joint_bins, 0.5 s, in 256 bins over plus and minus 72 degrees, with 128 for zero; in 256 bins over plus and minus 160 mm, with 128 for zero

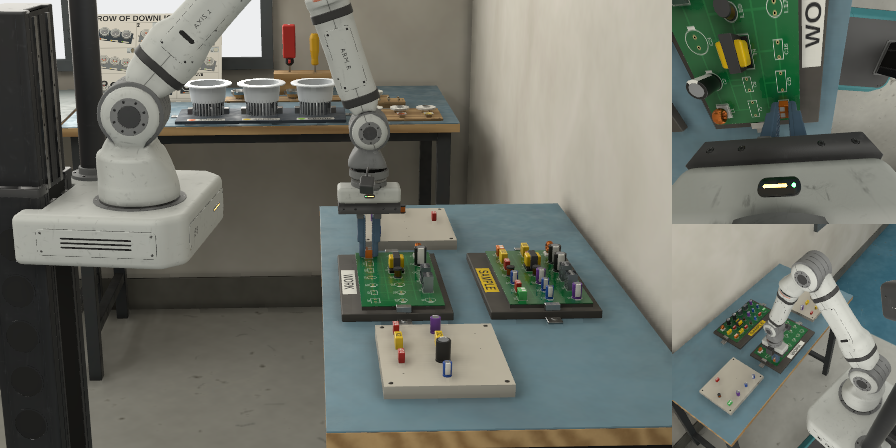R joints -8 35 127 0 18 89, 466 57 36, 0 0 -100, -99 -16 0, 12. Torso joints 546. Base. Camera 670 -1866 680, -13 95 -29, 99 13 -1

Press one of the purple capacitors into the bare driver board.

128 126 128 128 130 128 62 128 128 128 128
